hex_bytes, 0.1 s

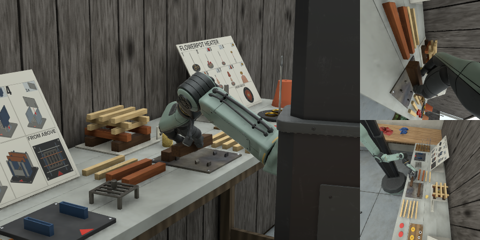R 30 409 1479, 44 66 61, -82 1 58, 10, tips 20 36 149, 23 76 151, 8 54 76, -13 51 68. Base. Camera 488, 0 23 97, 100 0 0

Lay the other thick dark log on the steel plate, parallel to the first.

75B7EE8D97D67FA7DFFFF800800800800800800800800800800800800800800800
